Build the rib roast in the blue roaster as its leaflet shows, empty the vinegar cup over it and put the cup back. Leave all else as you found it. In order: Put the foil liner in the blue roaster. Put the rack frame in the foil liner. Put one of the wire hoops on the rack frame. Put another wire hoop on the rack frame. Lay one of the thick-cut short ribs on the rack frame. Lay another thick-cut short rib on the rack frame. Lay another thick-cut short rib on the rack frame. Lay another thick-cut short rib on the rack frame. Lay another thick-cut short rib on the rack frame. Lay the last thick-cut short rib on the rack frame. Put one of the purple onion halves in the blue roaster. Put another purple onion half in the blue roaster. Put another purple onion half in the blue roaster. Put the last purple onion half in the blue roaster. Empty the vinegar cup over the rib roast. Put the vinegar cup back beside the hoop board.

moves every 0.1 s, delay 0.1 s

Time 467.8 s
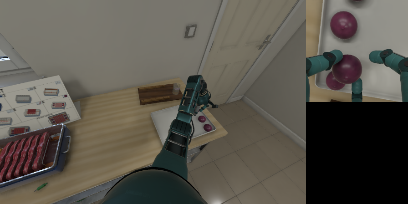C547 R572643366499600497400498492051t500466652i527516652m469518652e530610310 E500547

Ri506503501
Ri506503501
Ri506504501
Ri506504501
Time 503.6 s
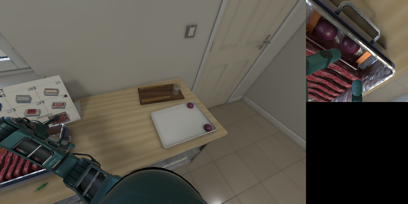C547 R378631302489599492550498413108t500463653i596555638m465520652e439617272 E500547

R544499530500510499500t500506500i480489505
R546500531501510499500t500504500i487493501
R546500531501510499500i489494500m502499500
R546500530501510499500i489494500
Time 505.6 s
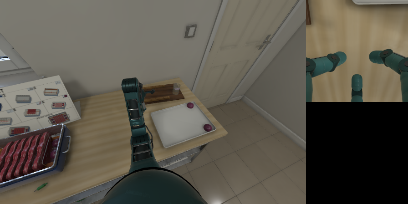C547 R480630361492600501478499402041t500472652i526515652m476514652e488625303 E500547

R552500520500509498500
R552500520500510498500
R552499519500510499500
R552499518500510499500
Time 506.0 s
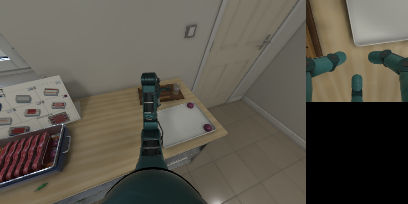C547 R502630369494600500464498407040t500472652i525514652m476514652e500621308 E500547

R552500517500510499500
R553500517500510499500
R553500517500510499500
R553500516501510499500
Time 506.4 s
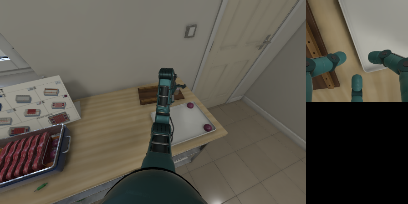C547 R525630377494600500451497413040t500472652i525514652m476514652e511615312 E500547

R553500515501510499500
R553500514500510499500
R553500514500510499500
R551505513501510499500
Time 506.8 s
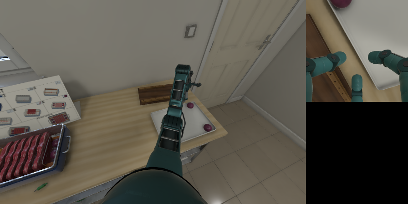C547 R548630384495600500438497421040t500472652i525514652m476514652e523606315 E500547

R546512512501509499500
R531521508500506499500
R514524504
R503517502501501499500
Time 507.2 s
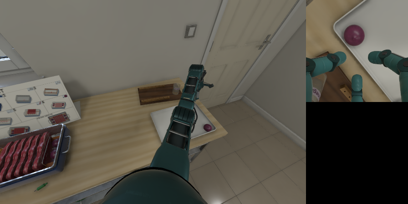C547 R566635388495600500429497430040t500472652i525514652m476514652e532595317 E500547

R500507501
hold
hold
hold
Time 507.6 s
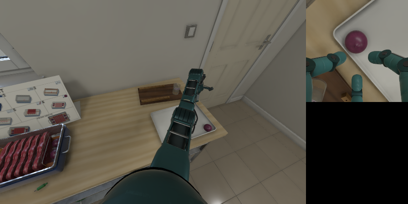C547 R568640389496600501428498430040t500472652i525514652m476514652e532597317 E500547

hold
R499499501
hold
hold
hold
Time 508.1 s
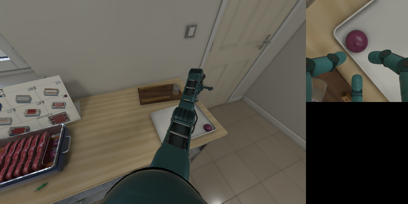C547 R567640389496600501428498430040t500472652i525514652m476514652e532597317 E500547

R506511498499500498500
R512522497499499496500
R510524497
R505519498500500498500
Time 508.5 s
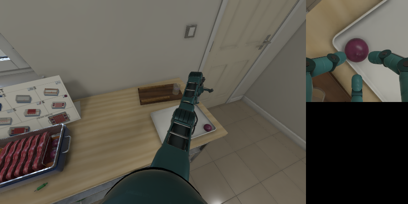C547 R571646388499600500429500430040t500472652i525514652m476514652e532598316 E500547

R501514495
R499509492
R499504490
R500501488
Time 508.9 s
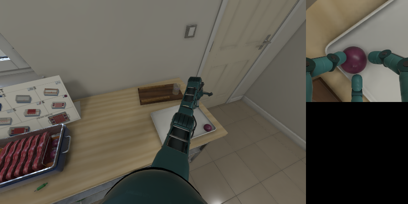C547 R571651386501600500429501430040t500472652i525514652m476514652e532602314 E500547

R500501486
R499500487
R499500492
R500500497
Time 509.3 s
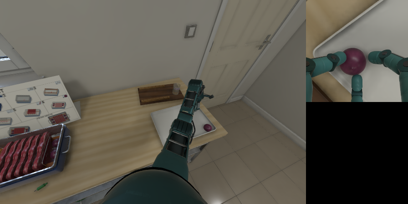C547 R571651380501600500429501430040t500472652i525514652m476514652e531609310 E500547

hold
hold
hold
R500499501t500496500i503502500m497502500
R499497502t500491500i508504500m491505500
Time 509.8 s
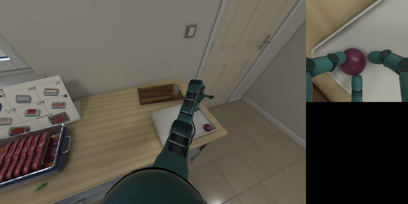C547 R571651380501600500429500430040t500472652i525514652m476514652e531610310 E500547

R498497503t500487500i511507500m488507500
R497497503500500501500
R496497502t500494500
R495497502500500501500
